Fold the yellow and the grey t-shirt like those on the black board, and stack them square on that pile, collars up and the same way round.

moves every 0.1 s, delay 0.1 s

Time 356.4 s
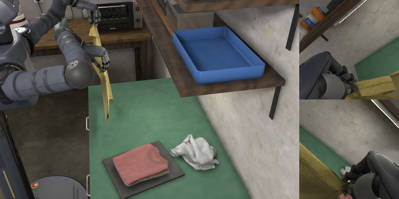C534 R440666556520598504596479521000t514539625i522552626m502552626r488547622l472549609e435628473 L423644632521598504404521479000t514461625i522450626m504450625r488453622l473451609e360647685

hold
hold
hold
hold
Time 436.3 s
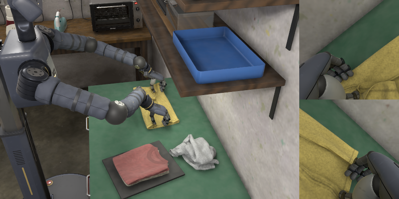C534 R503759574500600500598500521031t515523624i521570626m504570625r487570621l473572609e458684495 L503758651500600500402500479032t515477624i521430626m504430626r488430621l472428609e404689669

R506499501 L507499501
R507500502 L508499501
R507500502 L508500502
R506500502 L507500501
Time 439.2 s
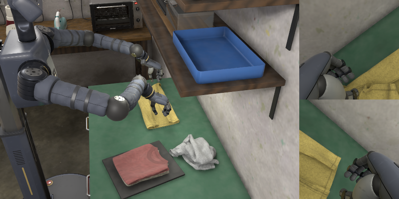C534 R504739571500600500598500521024t515527624i521566625m504567625r487566621l473568609e461673489 L499738650500600500402500479019t515471624i521437626m504437626r488435621l472434609e400681676

R510504523t500505499i500496499m500497500 L494503516t500496499i500503499m500502499
R510505522t499497502i500501501m500499501e501501526 L494504516t500498500i500501500m500501500r500501500
R509505521t500502500i500499500m500499500 L495505515
R508505519t500497501i500502501 L495505515i500499500
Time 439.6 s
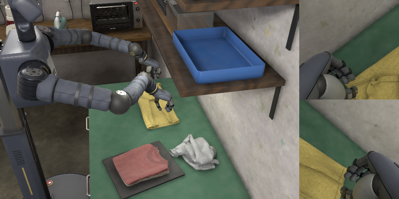C534 R509741582500600500598500521017t515532624i521563625m504565625r487565621l473568609e462674501 L496739658500600500402500479011t515467624i521440625m504440625r488438621l472437609e396680679

R506507517 L495505514
R505508516i500501500 L495506513
R505508515 L495507512
R504509514 L495507511
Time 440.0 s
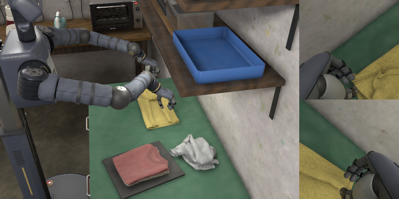C534 R512744590500600500598500521021t515529624i521565626m504565625r487565621l473568609e460676511 L494742664500600500402500479012t515467624i521440625m504440626r488439621l472437609e393680681

R503512512 L496509510
R503515510 L496512510
R502518508 L496513508
R501518506 L497513506
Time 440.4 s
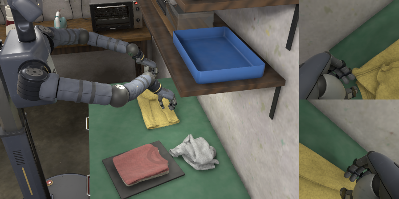C534 R514749596500600500598500521021t515529624i521565625m504565625r487565621l473568609e458679518 L492746669500600500402500479012t515467624i521439625m504440626r488439621l472437609e391681681

R501515504 L498511504
R501510502 L498508503
R500505501
L499501500
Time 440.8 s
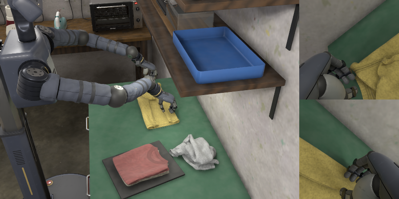C534 R514756598500600500598500521021t515529624i521565625m504565625r487565621l473568609e456683523 L491751671500600500402500479012t515467624i521439625m504440626r488439621l472437609e390682681

hold
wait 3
L501500501
R501500501
hold
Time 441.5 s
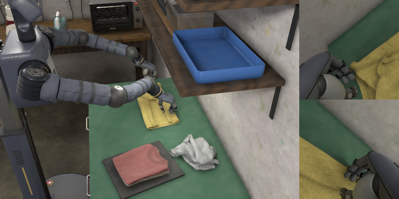C534 R514756598500600500598500521021t515529624i521565625m504565625r487565621l473568609e455683523 L491751671500600500402500479012t515467624i521439625m504440626r488439621l472437609e390683681

hold
hold
R500501499 L500502500
R500502499 L500505500
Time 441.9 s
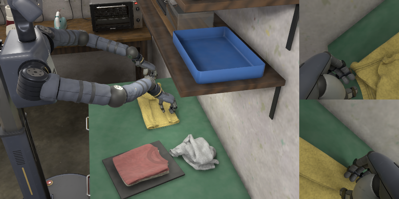C534 R514756598500600500598500521021t515529624i521565625m504565625r487565621l473568609e455683524 L491751671500600500402500479012t515467624i521439625m504440626r488439621l472437609e390683681

R500504500 L500509499
R500505500 L500511499
R500505500 L500512499
R500505500 L500512499
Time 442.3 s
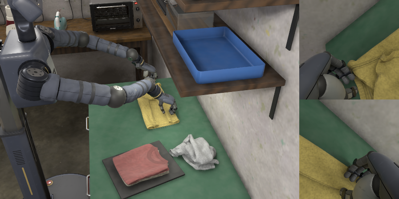C534 R514758598500600500598500521021t515529624i521565625m504565625r487565621l473568609e455684524 L491755671500600500402500479012t515467624i521439625m504440626r488439621l472437609e391684680

R499506500 L499511500e503501498
R499505500e497507501 L500509500
R500504500 L500506500
R500504500 L500505499
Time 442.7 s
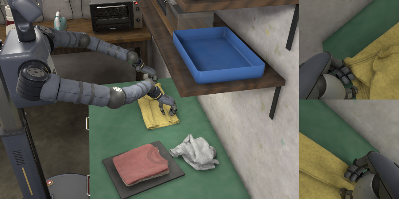C534 R514760598501600500598499521021t515529624i521565625m504564625r487565621l473568609e454686525 L491760671500600500402500479012t515467624i521439625m504440626r488439621l472437609e392685679

hold
Rm500501501
L500501500
hold
Lt500501500
hold
Ri501500501 L501502500
Rm500502502
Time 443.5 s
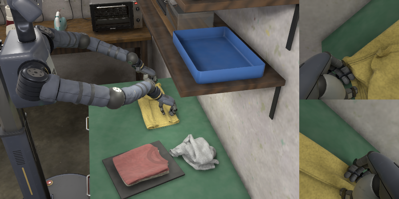C534 R514760598501600500598499521021t515529625i521564625m504564625r487565621l473568609e453687525 L491761671500600500402500479012t515467624i521439625m504440626r488439621l472437609e392686679

hold
R499504500m500502501
Ri500501500
hold
L500502501
Rm500503501 L500502502
L500502503i500500501
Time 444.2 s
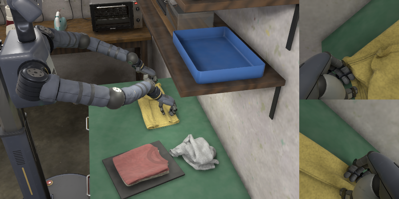C534 R514760598501600500598499521021t515529625i521565626m504564625r487565621l473568609e453687525 L491761671500600500402500479012t515467624i521440625m504440626r488439621l472437609e392686678

L500502505t500501501
L500502506
L500502507
L499503507t499501500i500499500
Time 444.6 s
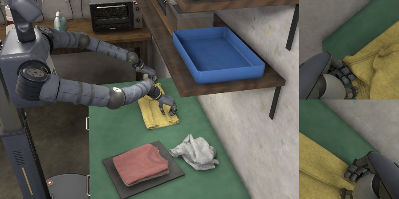C534 R514760598501600500598499521021t515529625i521565626m504565625r487565621l473568609e453687525 L491761672500600500402500479012t516467625i521440626m504440626r488439621l472437609e392686679

L499503507t498501500
L499503506
L500503506
R500504500 L500503507
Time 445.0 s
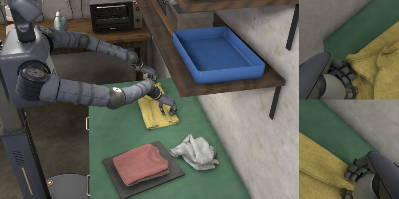C534 R514760598501600500598499521021t515529625i521565626m504565625r487565621l473568609e453687525 L490761674500600500402500479012t516467625i521440626m504440626r488439621l472437609e392686679

Ri500500499 L499503507t497501500
L499503507
L499503507i500499499
L499502507
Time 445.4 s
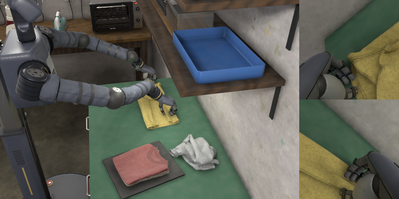C534 R514760598501600500598499521021t515529624i521565625m504565625r487565621l473568609e453687525 L490761676500600500402500479012t515467625i521440626m504440626r488439621l472437609e391685679

L499502507
Ri500500501
L500502504i500500501
L500502504
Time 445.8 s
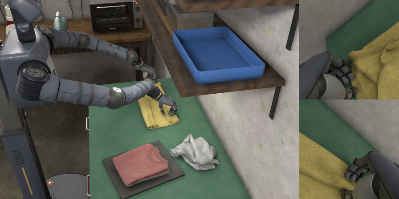C534 R514760598501600500598499521021t515529624i521565625m504565625r487565621l473568609e453687525 L490761678500600500402500479013t515467625i521439625m504440626r488439621l472437609e391685679

Lt498501499
hold
hold
L500502501t500500501
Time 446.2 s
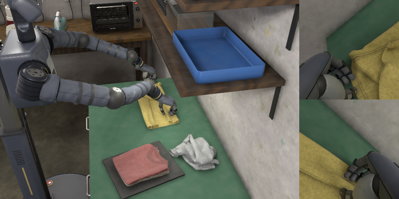C534 R514760598501600500598499521021t515529624i521565625m504565625r487565621l473568609e453687525 L490761678500600500402500479013t513468624i521439626m504440626r488439621l472437609e391685680

Lt501499501
L500502502
L500502503t502500500
L500502504
Ri500499500 L500502505t501500500
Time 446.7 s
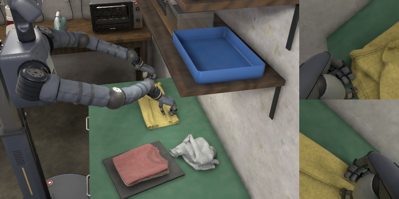C534 R514760598501600500598499521021t515529624i521565625m504565625r487565621l473568609e453687525 L490761679500600500402500479012t515467625i521439626m504440626r488439621l472437609e391685680

L500502505
Rm499503502 L500502506t499500500
L500502506
L500502505
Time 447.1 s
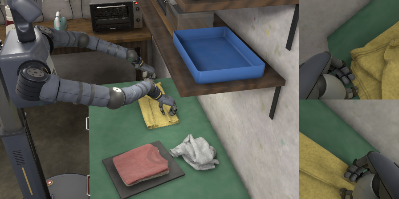C534 R514760598501600500598499521021t515529624i521565626m504565625r487565621l473568609e453687525 L490761680500600500402500479012t517467624i521440626m504440626r488439621l472437609e391685680

Rm500503501 L500502505t498500500i500500499
L500502505
Lt497501500
L500502502
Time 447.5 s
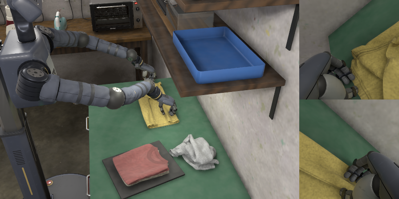C534 R514760598501600500598499521021t515529625i521564626m504565625r487565621l473568609e453687525 L489761682500600500402500479012t517466624i521440625m504440626r488439621l472437609e391685680

L500502502i500500501
Lt497501500
hold
Rm500504501 Lt497501500
Ri500500499
L500499501i500499500
L500495501
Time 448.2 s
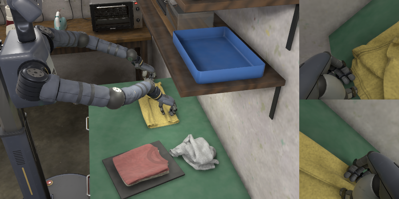C534 R514760598501600500598499521021t515529625i521565625m504565625r487565621l473568609e453687525 L489761682500600500402500479012t515467624i521440625m504440626r488439621l472437609e390685680

L501489500t500501500
Ri500500501 L502486499t502500500
L503486499
Rm501503502 L505486497
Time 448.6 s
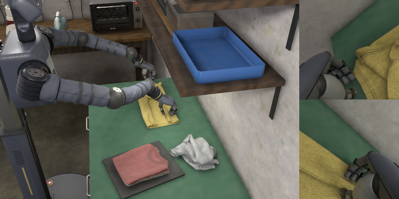C534 R514760598501600500598499521021t515529625i521565625m504565625r487565621l473568609e453687525 L489757682500600500402500479013t514468624i521439625m504440626r488439621l472437609e389683681

L507487496
L508488495
Rm500503502 L509490494
L509491494
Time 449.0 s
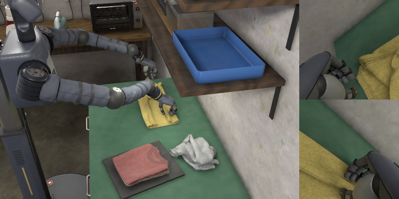C534 R514760598501600500598499521021t515529625i521565625m505565625r487565621l473568609e453687525 L492751681500600500402500479013t515467624i521439625m504440626r488439621l472437609e391681681

L507494495
L505497497
hold
hold
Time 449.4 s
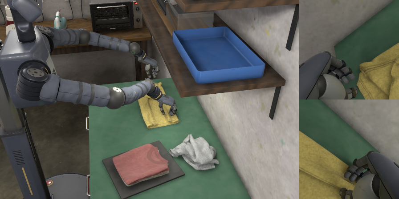C534 R514760598501600500598499521021t515529625i521565625m504565626r487565621l473568609e453687525 L494748679500600500402500479013t515467624i521439625m504440626r488439621l472437609e393681680

L501500500
Rm499503501 L502500497
L504501494
L507501491e506497497
L508500489e508498496
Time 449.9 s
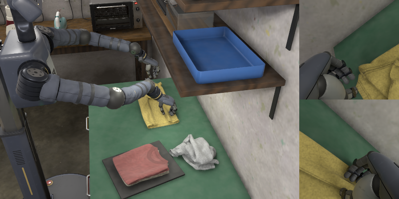C534 R514760598501600500598499521021t515529625i521565625m504565625r487565621l473568609e453687525 L495748677500600500402500479013t515467624i521439625m504440626r488439621l472437609e394681680

Ri501500500m500503501 L508500488
L507501488
L507501491
L507501492
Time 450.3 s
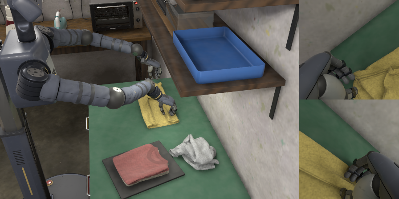C534 R514760598501600500598499521021t515529625i521564625m504565625r487565621l473568609e453687525 L499748672500600500402500479013t515467624i521439625m504440626r488439621l472437609e397681678

L506500493
L505500494
L505500495
L505501496
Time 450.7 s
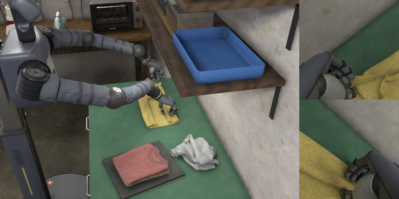C534 R514760598501600500598499521021t515529625i521564625m504565625r487565621l473568609e453686525 L501748669500600500402500479013t515467624i521439625m504440626r488439621l472437609e400682676

L504504498
L503507499
Ri500501501 L503510499
L502512499
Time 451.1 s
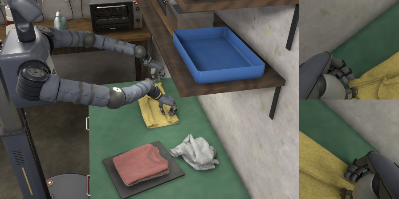C534 R514760598501600500598499521021t515529625i521564625m504565625r487565621l473568609e453687525 L503749668500600500402500479013t515467624i521439625m504440626r488439621l472437609e401683675

Rm500503502 L501513500
Ri500501500 L501512501
L500511503
L500510505
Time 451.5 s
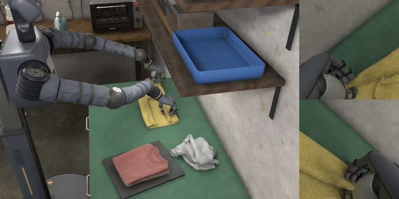C534 R514760598501600500598499521021t515529625i521564626m504565626r487565621l473568609e453686525 L503754668500600500402500479013t515467624i521439625m504440626r488439621l472437609e402685673

Ri500501500 L500509506
Rm500503501 L499509506
L499508506
L499506507
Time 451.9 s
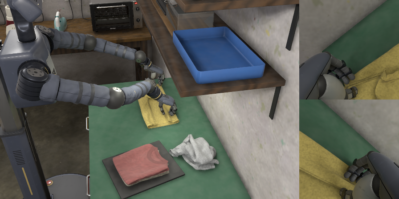C534 R514760598501600500598499521021t515529625i521565625m504565626r487565621l473568609e453686525 L503758670500600500402500479013t515467624i521439625m504440626r488439621l472437609e402686672

L499505506m500499500
hold
L500502502
hold
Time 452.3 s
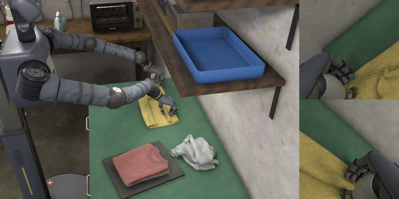C534 R514760598501600500598499521021t515529625i521565625m504565625r487565621l473568609e453686525 L502760672500600500402500479013t515467624i521439625m504440625r488439621l472437609e402687672

L501502502m500498500
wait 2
Rm501502501
Lt499499500
L500498500i500501500
Rm500502501 L500493500
